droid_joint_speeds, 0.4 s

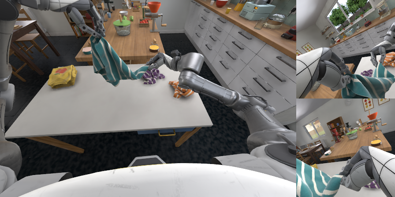R joints 38 49 -40 132 33 -52 102, 597 -44 1081, 7 84 -54, 100 -4 8, 0, tips 17 39 135, 25 53 135, 7 56 136, -11 51 132. L joints 59 55 -12 129 79 -83 28, 576 148 1254, 23 -24 -94, -64 69 -33, 0, tips 18 -48 132, 24 -62 135, 6 -60 134, -11 -57 131. Torso joints 721. Base. Camera 129 -6 1412, 60 -5 -80, -9 -100 0

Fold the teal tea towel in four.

[0.57, 0.29, -0.07, 0.08, 0.43, -0.40, -0.17, 1.00, 0.000, 0.000, 0.000, 0.000, 0.000, 0.000, 0.000, 0.000, 0.000, 0.000, 0.000, 0.000, -0.10, 0.00, -0.11, 0.10, -0.16, -0.03, 0.11, 1.00, 0.000, 0.000, 0.000, 0.000, 0.000, 0.000, 0.000, 0.000, 0.000, 0.000, 0.000, 0.000, 0.000, 0.000, 0.000, 0.000]
